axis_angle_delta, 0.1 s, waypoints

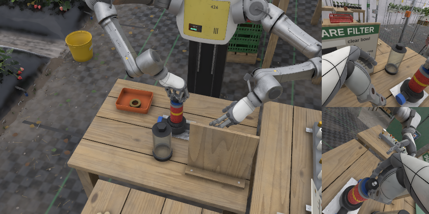R 552 -27 211, 0 0 -100, -10 100 0, 23, tips 15 30 134, 27 70 135, 6 69 135, -11 47 60. L 604 170 202, -16 -62 -76, -97 26 0, 85, tips 10 0 134, 25 -101 136, 7 -101 135, -11 -44 71. Base. Camera 1483 216 1186, -65 -22 -73, -30 95 -2

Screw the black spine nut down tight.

right position: -0.1 0.0 0.1; rotation: 0.29 0.06 -0.95 0.8; gripper: 1.1; thumb: 0.0 -0.1 0.0; index: 0.0 0.1 0.0; middle: -0.1 0.0 0.0; ring: 0.0 0.0 0.0
left position: -0.1 0.0 0.0; rotation: 0.70 -0.70 0.14 0.3; gripper: 8.5; thumb: 0.0 0.0 0.0; index: 0.0 0.0 0.0; middle: 0.0 0.0 0.0; ring: 0.0 0.0 0.0
base: 0.0 0.1 0.0
